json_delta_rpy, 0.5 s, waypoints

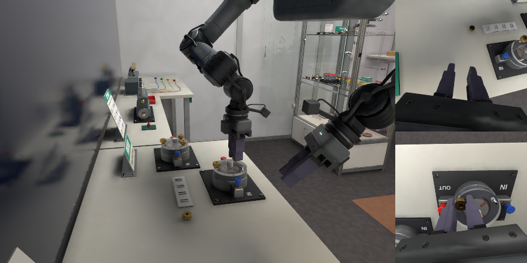R 279 -20 934, -1 0 -100, 9 100 0, 22. L 331 263 1007, 55 -38 -74, -58 -82 -1, 26. Base. Camera 742 680 1299, -41 -85 -33, -90 43 -1

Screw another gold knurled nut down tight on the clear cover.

{"right": {"position": {"x": 0.8, "y": 0.8, "z": -1.2}, "rotation": {"roll": 0.1, "pitch": 0.0, "yaw": 0.0}, "grip": 0.39}, "left": {"position": {"x": -0.4, "y": 0.5, "z": -0.3}}}
